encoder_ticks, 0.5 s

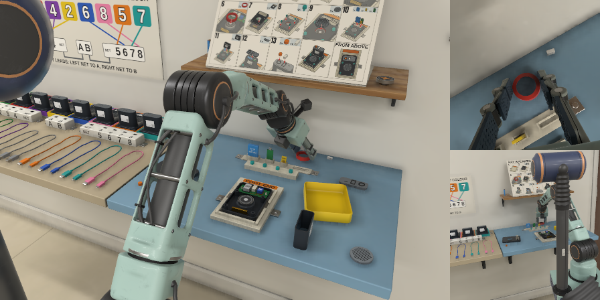R joints -19 36 -8 80 -15 24 29, 770 127 35, 67 -3 -74, -5 -100 -1, 46. Torso joints 143. Base. Camera -148 -317 578, 68 56 -48, 63 -77 -1
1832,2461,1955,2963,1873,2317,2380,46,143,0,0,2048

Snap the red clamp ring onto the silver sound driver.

1568,2318,1730,3140,1758,2394,2689,31,143,0,0,2048
